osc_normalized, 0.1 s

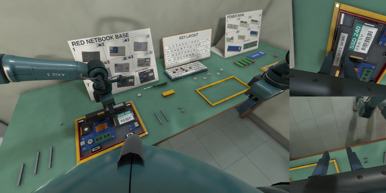R 319 -390 974, 0 1 -100, -33 94 0, 43. L 442 125 865, 0 0 -100, -94 -34 0, 25. Base. Head -5 48. Camera 108 -7 1302, 67 -6 -74, -9 -100 0

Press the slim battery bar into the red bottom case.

[0.000, 0.000, 0.000, 0.000, 0.000, 0.000, 0.22, 0.001, 0.012, -0.009, 0.006, 0.000, -0.001, 1.00, 0.000, 0.000, 0.000, 0.000, 0.000]
